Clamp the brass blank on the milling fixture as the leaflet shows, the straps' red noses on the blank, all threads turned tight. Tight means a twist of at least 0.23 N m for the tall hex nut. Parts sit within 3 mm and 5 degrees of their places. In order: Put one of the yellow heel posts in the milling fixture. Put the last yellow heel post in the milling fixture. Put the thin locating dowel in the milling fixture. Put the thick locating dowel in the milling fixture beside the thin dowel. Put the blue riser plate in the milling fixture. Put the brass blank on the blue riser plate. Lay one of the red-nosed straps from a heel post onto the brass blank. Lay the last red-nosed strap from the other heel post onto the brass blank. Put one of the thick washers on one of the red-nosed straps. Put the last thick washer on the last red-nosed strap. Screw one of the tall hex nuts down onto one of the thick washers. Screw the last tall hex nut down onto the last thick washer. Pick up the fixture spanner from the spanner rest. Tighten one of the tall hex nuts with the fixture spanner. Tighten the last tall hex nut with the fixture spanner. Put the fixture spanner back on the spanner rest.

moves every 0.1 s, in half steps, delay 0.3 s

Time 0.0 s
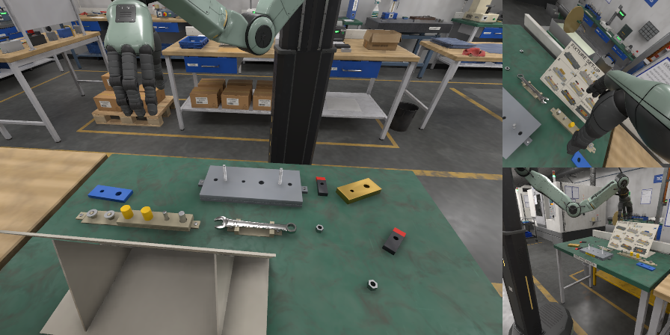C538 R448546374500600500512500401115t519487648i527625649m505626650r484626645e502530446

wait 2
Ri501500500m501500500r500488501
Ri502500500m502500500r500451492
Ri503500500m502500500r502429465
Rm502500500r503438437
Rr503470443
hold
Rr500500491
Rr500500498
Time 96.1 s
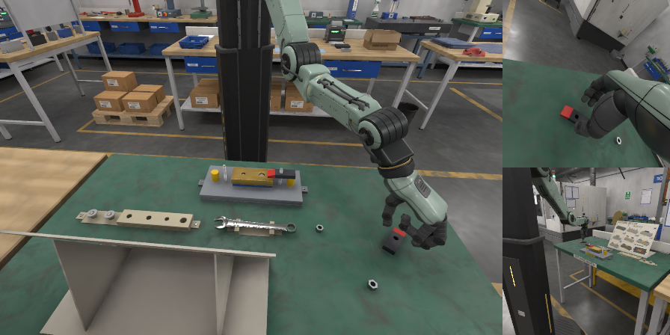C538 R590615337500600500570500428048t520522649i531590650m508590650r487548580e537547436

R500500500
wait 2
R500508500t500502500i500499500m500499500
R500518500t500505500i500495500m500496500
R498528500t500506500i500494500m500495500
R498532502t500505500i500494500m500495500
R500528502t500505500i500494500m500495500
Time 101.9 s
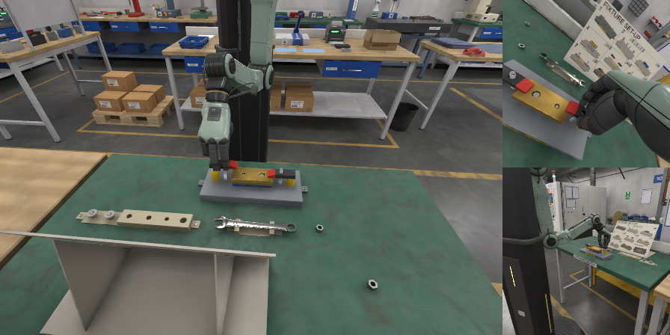C538 R479603390500600499487499401023t519533649i531575650m508576650r487551567e510575495

R500520500
R500512502
hold
hold
Rt501508498i499496499m500496499
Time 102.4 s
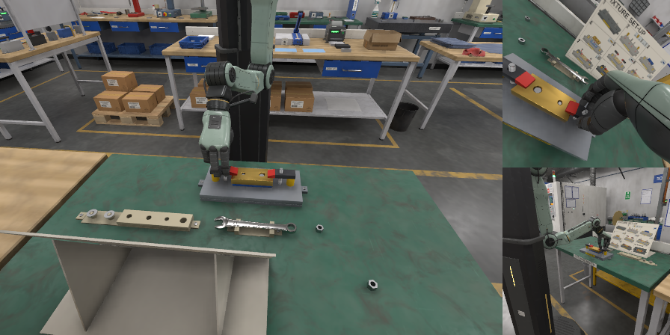C538 R479609390500600499487499401023t519533649i531575650m508576650r487551567e510575497

R500498500t501500500i500499500m500499500
R500496500t500499500i500501500m500501500
R500492500
R500480500t500500499i500501500m500501500
R496470497i500501500m500502500
R483466493500502500500t500496500i500506500m500505500r500499502
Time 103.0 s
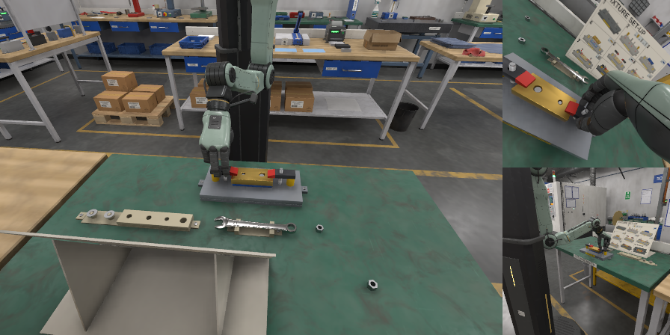C538 R479609390500600499487499401026t519531649i531576650m508577650r487551567e510575497

R464468484500504500500t500493501i500510500m500509500r500498506
R437480474500506500500i500509500
R416498466502508500500t500497500r500499507
R409506461500508500500r500499507
R409510461500508500500
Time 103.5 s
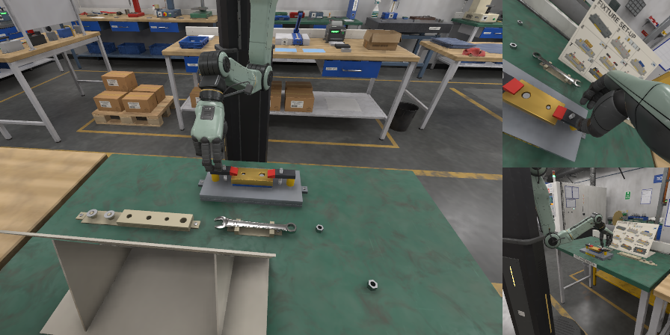C538 R475601388500600498485498401034t519528649i531581650m508582650r487550569e508575493

R407510463500508500500
R407508461500508502500
R409508461500508502500r500500501
R409510461500508502500
R407510461500510502500
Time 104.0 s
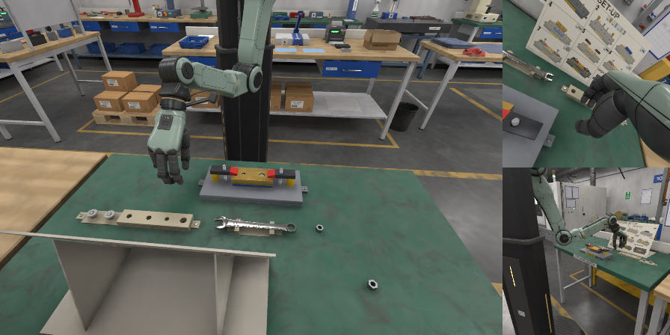C538 R450603378501600499478500402041t519526649i531586650m509586650r487548579e496571478

R407510461498510502500
R407510461498508502500
R409510463500508502500
R417514464499508504500
R428520468497508504500
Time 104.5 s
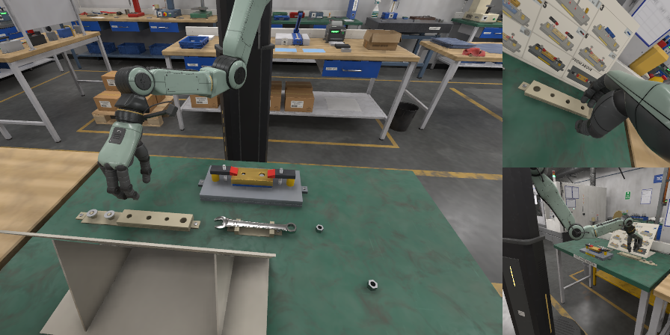C538 R422606366501600500470500405041t519526649i531586650m509586650r487548580e481562464

R455526480
R479526491
R494518497
hold
hold
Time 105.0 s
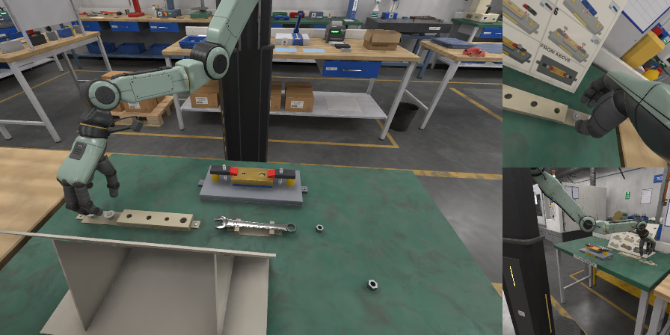C538 R403611359501600500464500407041t519526649i531586650m509586650r487548580e467550453

R502510498t500502500i499497500m500498500
R502520498t500505500i499493500m500495500
R502528498502502500500
R502532498t500505500i500493500m500495500
R500528498t500504500i500493500m500495500
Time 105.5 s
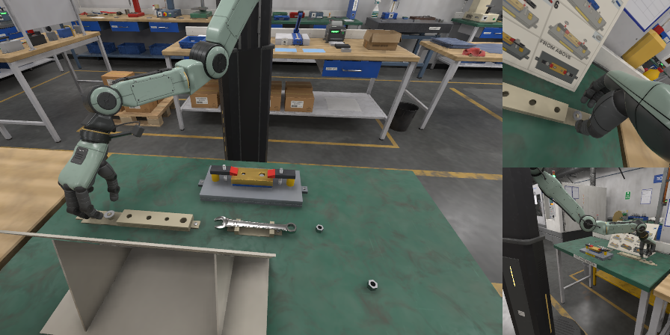C538 R403614358500600499464499407040t520526649i531585650m508586650r487548580e467549452

R500520500t500504500i500494500m500495500
R500512502t500504500i500493500m500495500
Rt500504500i500493500m500495500
R502500500t500504500i500493500m500495500
Rt499500500i500498499m500495500
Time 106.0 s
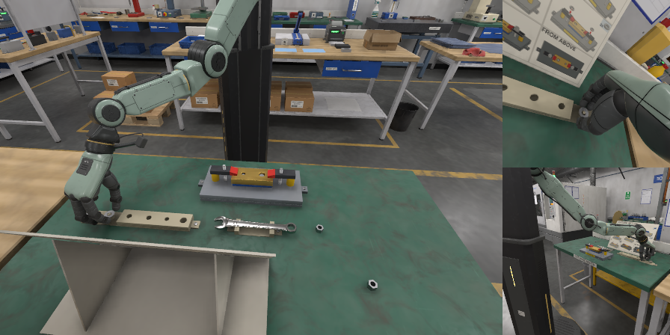C538 R403621358500600500463500407023t520533649i530574650m508577650r487548580e466548451

Rt500503499i500496498m500499499
Rt501507498i499496498m499498498r500501497
Rt501506499m500499499r500500496
hold
Rr500500497
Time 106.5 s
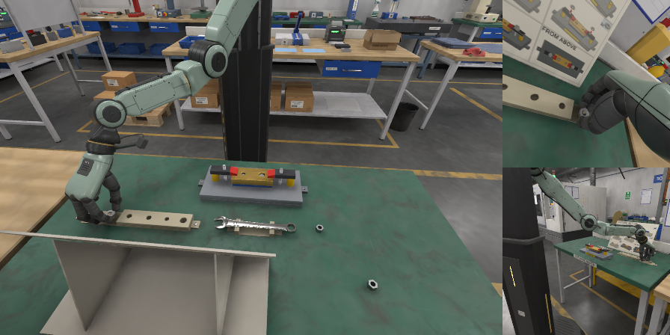C538 R403621358500600500463500407018t519534649i531570650m509574650r487548580e466548451

Rt501504499r500501497
hold
hold
R500484500
R504466501
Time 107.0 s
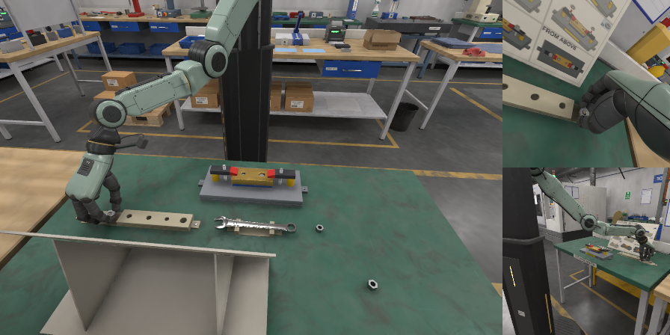C538 R403621358500600500463500407017t519535649i531570650m509574650r487549574e466548451

R519450505
R537444510t501505499r500500499
R559450514t501506499m499498499
R580464519
R594478521r500501499
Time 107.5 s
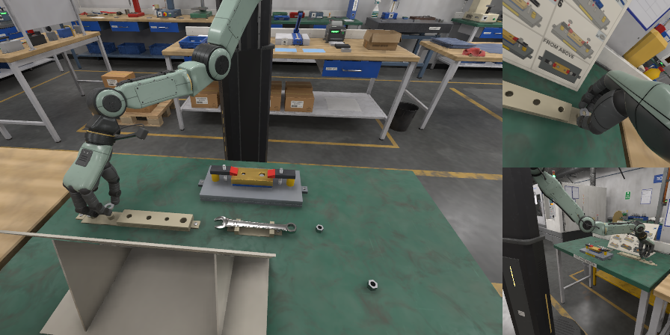C538 R406613359500600500463500407017t519535649i531569650m509574650r487549573e469551453

R602486523m500498499
R605490525500498498500
R607490526
R607490526
R607490526
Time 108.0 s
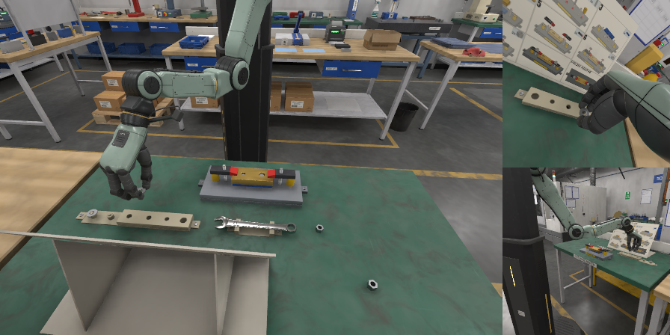C538 R427605364499600500463499407017t520535649i531570650m508574650r487550572e484562462

R605490525
R606490523
R608490524
R607492526
R607490526
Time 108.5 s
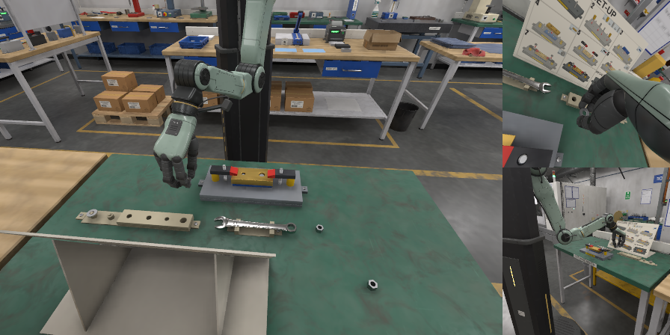C538 R459602371499600499464499407017t520535649i531570650m508573650r487550572e499571475

R608490524
R608490524
R605490525
R607490526
R606490523
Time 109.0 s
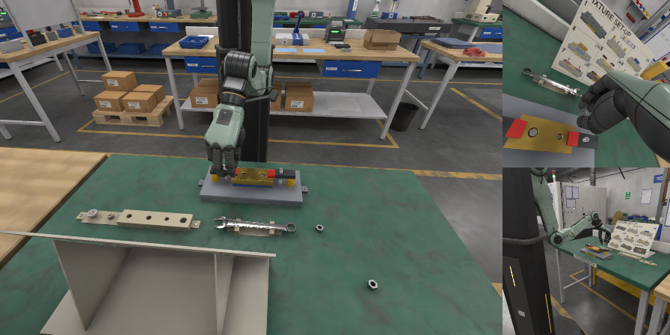C538 R486599377499600499464499407017t520535649i531570650m508573650r487550572e509574486

R598494522
R580500517
R557510513
R527522506
R508524501
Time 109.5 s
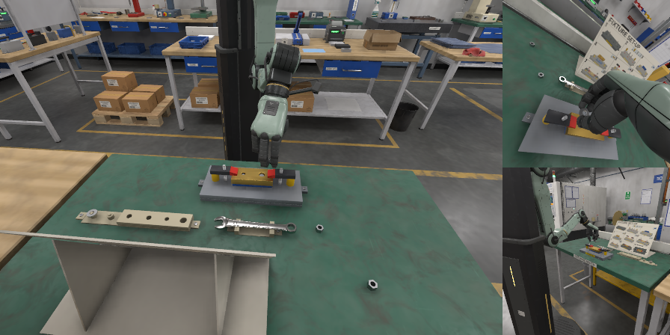C538 R514597384499600499464499407017t520535649i531570650m508573650r487550572e514575492

R500514500
hold
hold
hold
R503508496
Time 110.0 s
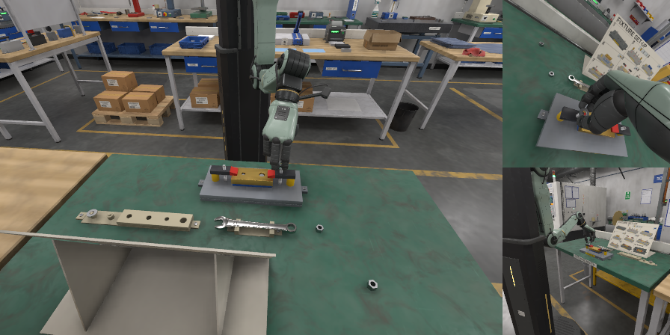C538 R522601386500600500464500407017t520535649i531570650m508573650r487550572e514575495

R503518496
R501518496
R500516498
R500514500
R500512502
hold
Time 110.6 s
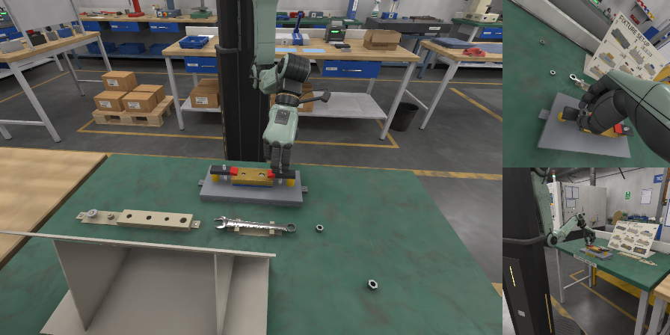C538 R522604385500600500464500407017t520535649i531570650m508573650r487550572e514575495

R500502500
Rt500505499m500499500
Ri500497499
Rt500504499i500498500
Rt500501500i500499500
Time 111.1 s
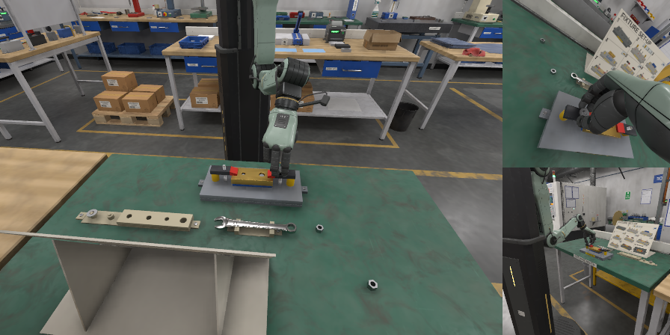C538 R522606385500600500464500407017t520535649i531570650m508573649r487550572e514575496

R500504500t501500500i499500500m500501500
Rt500499500i499501500
Rm500502500
Rt500499500i500502500
Rt500497500i500504500m500505501
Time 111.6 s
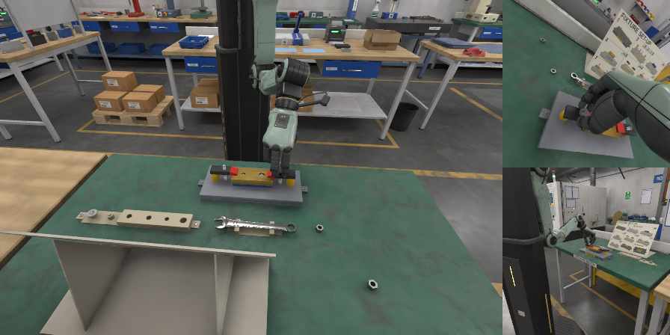C538 R522606385500600499464499407018t519534649i531570651m508573649r487550572e514575496

Rt500494499i500508499m500509501r500499502
Rt500492499i500513499m500515501r500499505
Rt500495500m500516502r500499506
Rt500498500m500506500r500499505
Rt500501500m500499500r500499503
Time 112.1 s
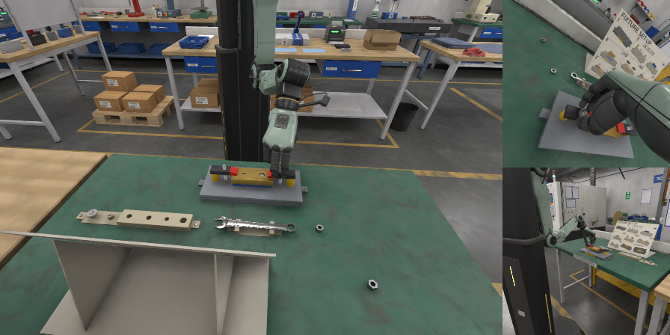C538 R522606385500600500464500407025t519531649i530574650m508576648r487550572e514575496

Rm500496500
Rr500500501
hold
R500496500
R500490500
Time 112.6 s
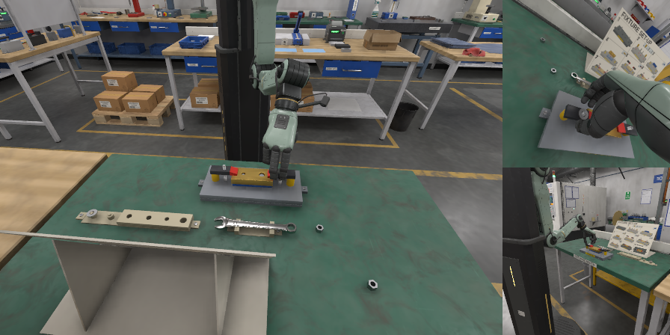C538 R522606385500600500464500407040t519527648i530585650m508587650r487548579e514575496

R500480500
R496470499
R477464494
R453464490500502500500
R426478484500504500500
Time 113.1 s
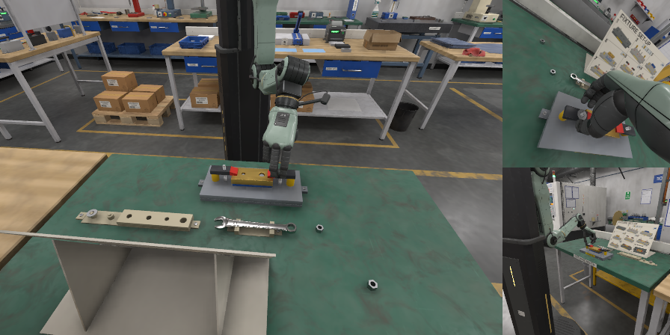C538 R522604385500600500464500407039t519527648i530585650m508586650r487549579e514575495

R404496480500506500500
R394504479500506500500
R396504479500506500500
R396506479500506502500
R396506477500508502500
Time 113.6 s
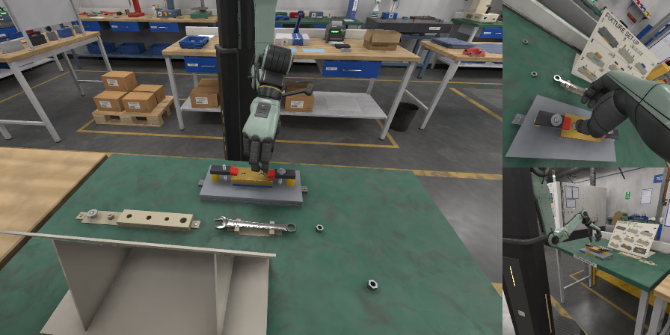C538 R509597383500600499462500407039t519527648i530585650m508586650r487549579e513575491

R396506479500508502500
R396504479500506502500
R396504479500506502500
R396504477500506502500
R396504477500506502500
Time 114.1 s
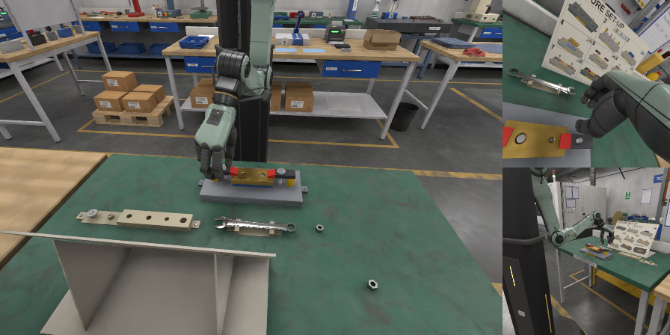C538 R480599377501600500457500410039t519527648i530585650m508586650r487549579e507573483

R396504479498506502500
R396504479498508502500
R396506479500508502500
R396504479500506502500
R398504477500506502500
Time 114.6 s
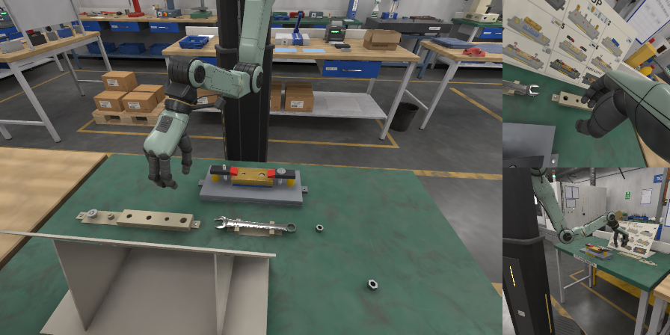C538 R448600370501600500452501412039t519527648i530585650m508586650r487549579e496569471

R398504477500506502500
R396504477498506502500
R396506477498506502500
R402510478500506502500
R418524483500506502500
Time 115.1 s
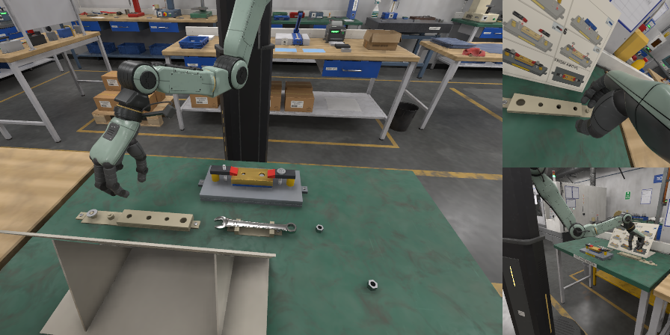C538 R419602365501600501446501416039t519527648i530585650m508586650r487549579e481560460

R434536485497504504500
R457542489497504504500
R481538495
R496528497
hold
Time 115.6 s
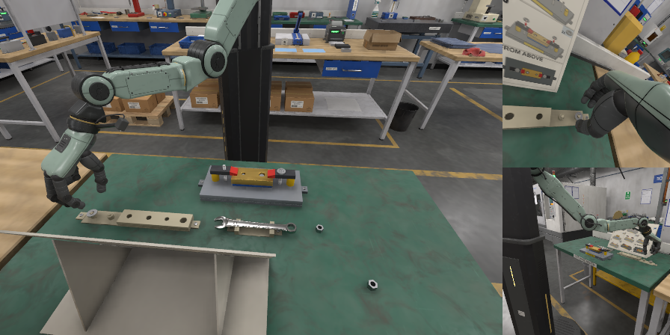C538 R395606360502600501443502418039t519527648i530585650m508586650r487549579e465547450

hold
hold
R500502500t500499500i500501500m500499500
R500510500t500503500i500497500m500496500
R500518500t500504500i500496500m500495500
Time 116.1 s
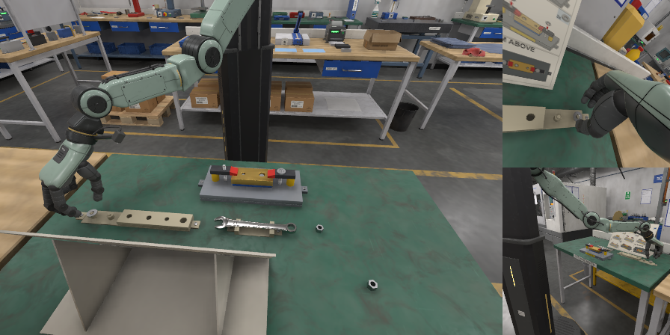C538 R391613359500600500441500419039t519527648i530585650m508586650r487549579e463544449

R500526502m500495500
R500530502t500503500i500496500m500495500
R500528502t500503500i500496500m500495500
R500520500t500503500i500496500m500495500
R502510500t500503500i500496500m500495500
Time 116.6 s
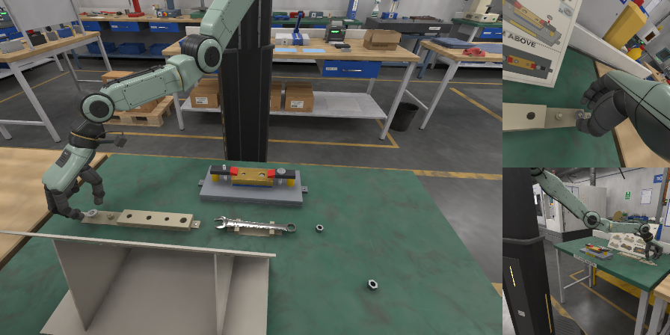C538 R391616359500600500441500419033t519530648i530582650m508582650r487549579e462543448

Rt500503500i500496500m500495500
R500500500t500504500i500496500m500495500
Ri500496500m500495499
Rt500499500i500496500m500499499
Rt500501500i501500500m500499499
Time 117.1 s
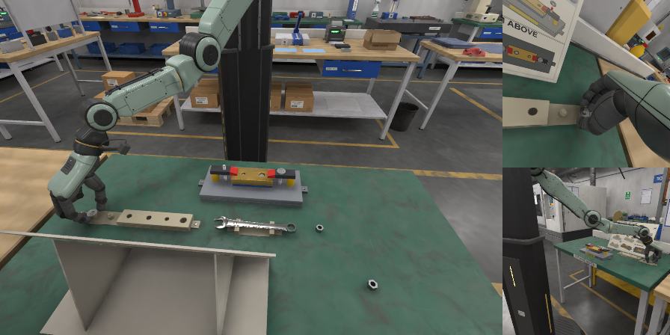C538 R391621359500600500441500419022t520534648i530577650m508574650r487549579e461542448

Rt500506499i500499500m500498499r500500499
Ri500500499r500500496
Rt500505499
Ri499498499m500497499r500500496
Rr500501497
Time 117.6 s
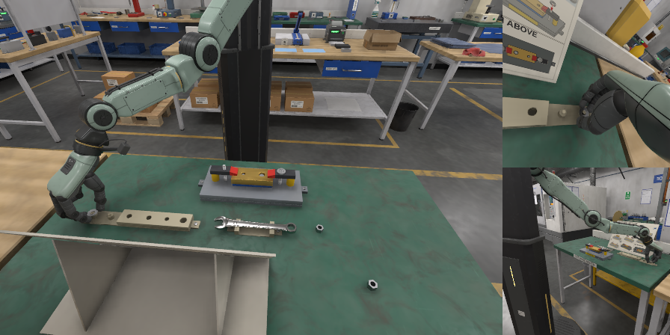C538 R391621359500600500441500419019t520534649i531573650m508571650r487549579e461542448

hold
hold
R502484500
R506470501i500498500r500500499
R521462507500494500500
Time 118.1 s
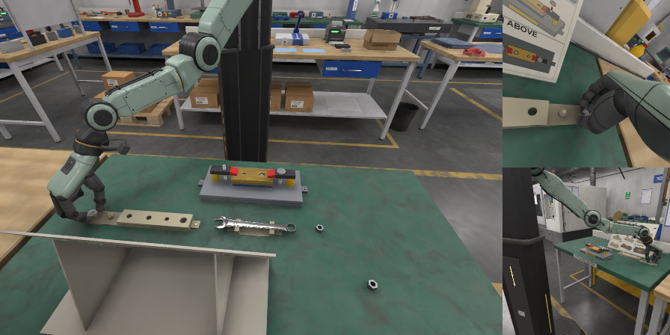C538 R391622359500600500441500419018t520536649i530574650m508571650r487549574e461542448

R538462514500490500500t500505499
R552466519500488500500m500497499
R569474525502482498500r500500499
R580482529502480498500
R588484531500478498500
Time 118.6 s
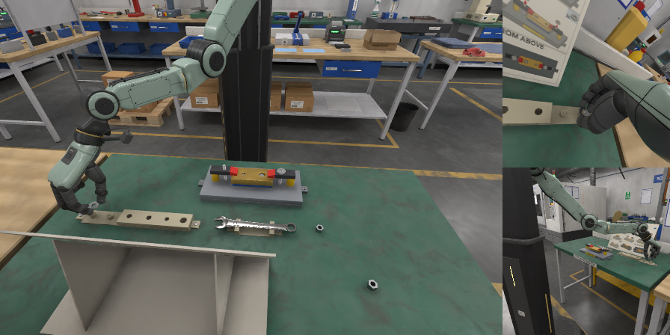C538 R395614361499600499445499417017t520536649i531574650m508571650r487550572e466549452

R596482532500474498500
R598482534500474498500
R600482534503474496500
R600482534503474496500
R598482534500474498500
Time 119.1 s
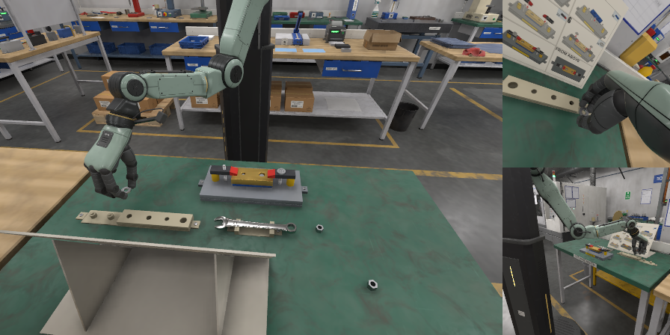C538 R417608369499600499462499408017t520536649i531574650m508571650r487550572e480562464

R598482534500474498500
R598482534502476498500
R600482532503476496500
R598482534503474496500
R598482534502474498500
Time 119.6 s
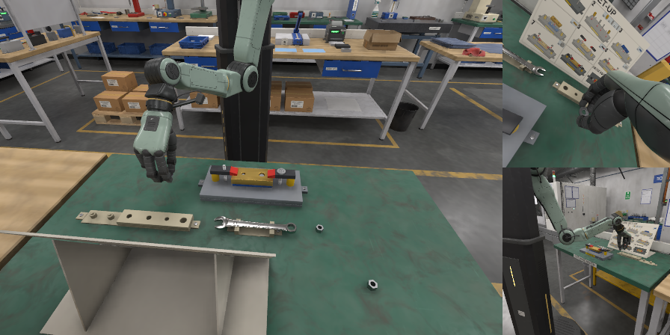C538 R444602378499600499485499401017t520536649i531574650m508571650r487550572e493570476

R594484532500476498500
R579492527500480498500
R558502520502484498500
R533516509503490496500
R512526502
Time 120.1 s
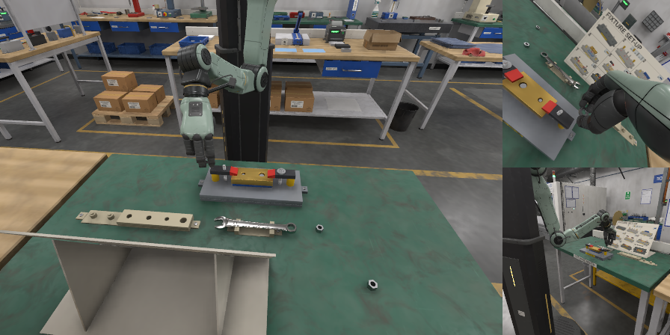C538 R471597387499600499508499400017t520536649i531574650m508571650r487550572e503574486

R502518500
hold
hold
R500510500498500500500
R498520500
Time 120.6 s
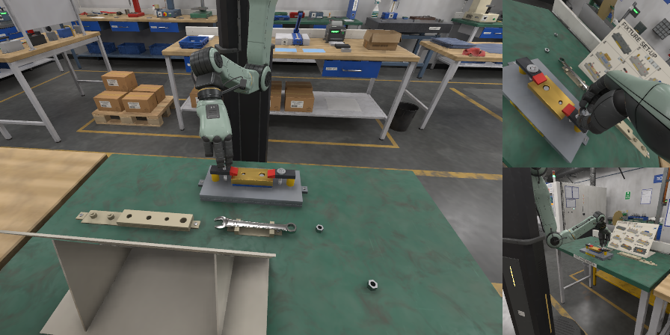C538 R480600390500600501515500401017t520536649i531574650m508571650r487550572e506574490

R498520502498500500500
R500518502
R500514500
R500512500
hold
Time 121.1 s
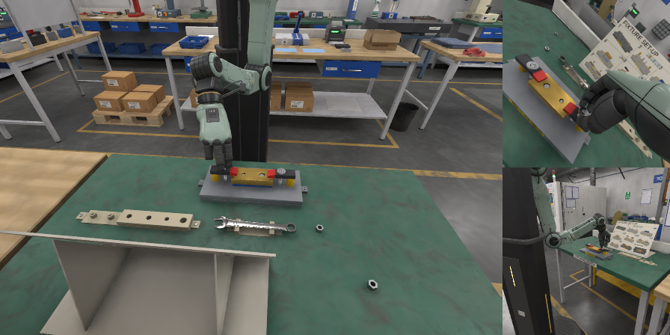C538 R479604390501600499515499401017t520536649i531574650m508571650r487550572e507575492

hold
Rt500504499m500498500
Rt500501500i500499500m500499500
R500504500t500499500i500501500m500501500
hold
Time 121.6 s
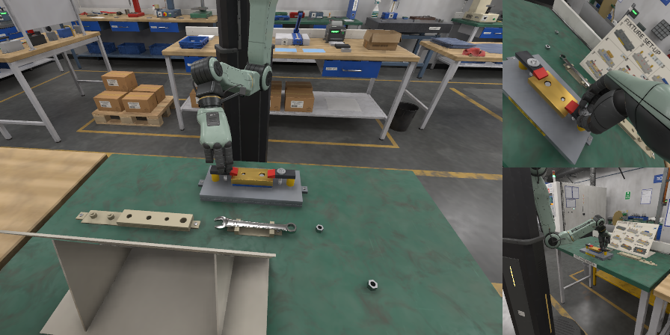C538 R479606390501600499515499401017t520536649i531574650m508571650r487550572e507575492

Rt500499500i500502500m500502500
hold
Rt500497500i500503500m500505501
Rt500494500i500507500m500509501r500499502
Rt500492500i500511500m500511500r500499505
